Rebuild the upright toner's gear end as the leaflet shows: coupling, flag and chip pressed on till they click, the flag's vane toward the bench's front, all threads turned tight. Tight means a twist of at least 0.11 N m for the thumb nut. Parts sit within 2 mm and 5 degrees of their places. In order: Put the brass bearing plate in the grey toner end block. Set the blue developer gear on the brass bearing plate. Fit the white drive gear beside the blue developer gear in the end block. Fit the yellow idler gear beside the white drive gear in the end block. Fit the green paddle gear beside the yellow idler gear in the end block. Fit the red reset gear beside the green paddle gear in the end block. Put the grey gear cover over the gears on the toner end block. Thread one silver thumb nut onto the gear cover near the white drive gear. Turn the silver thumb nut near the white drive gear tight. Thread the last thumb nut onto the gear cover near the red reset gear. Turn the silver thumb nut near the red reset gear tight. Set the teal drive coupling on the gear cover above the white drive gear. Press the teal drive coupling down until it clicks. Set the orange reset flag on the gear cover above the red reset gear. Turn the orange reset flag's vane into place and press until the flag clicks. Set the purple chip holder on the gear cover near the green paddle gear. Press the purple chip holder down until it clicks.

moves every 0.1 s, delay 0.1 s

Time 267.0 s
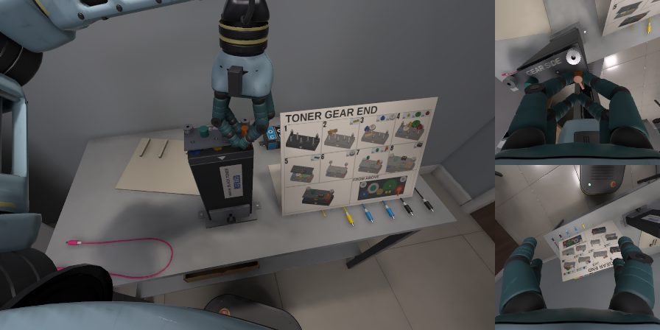C552 R581523292500600500403500525112t519434631i519566631m481566631r481434631e611504232 L499562317497599487597500476008t518512630i519489631m481496631r481507631e427522312

L497500500500517500500
L497500500500518500500
L497499500500517500500
L497500500500517500500
L497500500500516500500
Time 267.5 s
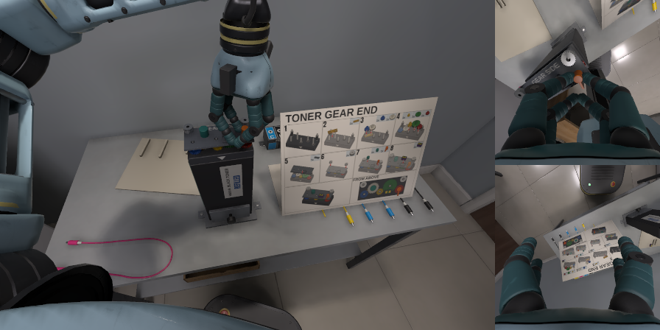C552 R581523292500600500403500525112t519434631i519566631m481566631r481434631e611504232 L498562318493599488588500453008t518512630i519489631m481496631r481507631e428523313

L498500500500512500500
Lt500495498i500508496m500508496r500492496
Lt500498500i500503499m500503499r500497499
Lt500501500i500499500m500499500r500501500
Lt500503500i500497500m500497500r500503500
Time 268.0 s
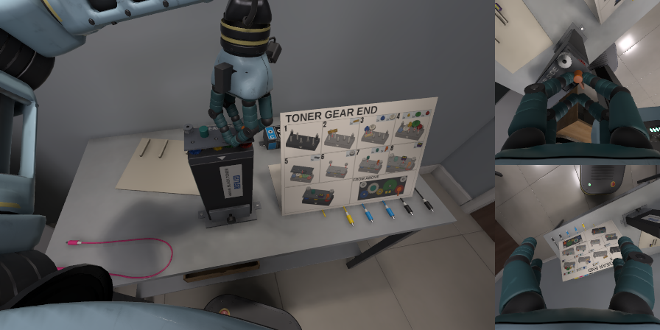C552 R581523292500600500403500525112t519434631i519566631m481566631r481434631e611504232 L497562318491599489580500440009t518513631i519488631m481495631r481508631e428524313

Lt500505500i500495500m500495500r500505500
Lt500508500i500493500m500488500r500509500
Lt500504500i500495500r500508500
Lt500500501i500498500r500506500
L499499499t500498500
